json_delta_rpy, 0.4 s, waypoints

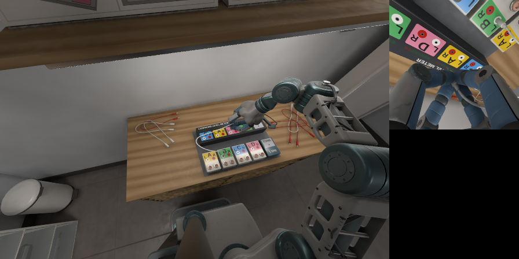R 208 519 166, -38 16 -91, -92 1 39, 6, tips 0 -12 155, 12 0 158, 0 13 157, -11 0 157. Base. Head 78 60. Camera -46 229 700, 10 49 -87, 98 -21 0

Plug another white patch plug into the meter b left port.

{"arm": {"position": {"x": 87.7, "y": 10.9, "z": -11.7}, "rotation": {"roll": -9.4, "pitch": 7.7, "yaw": -21.7}, "grip": 0.00, "thumb": {"thumb_x": 0.0, "thumb_y": 27.5, "thumb_z": -19.3}, "index": {"index_x": -43.8, "index_y": 0.0, "index_z": -38.7}, "middle": {"middle_x": 0.0, "middle_y": -41.1, "middle_z": -35.0}, "ring": {"ring_x": 43.1, "ring_y": 0.0, "ring_z": -37.7}}}
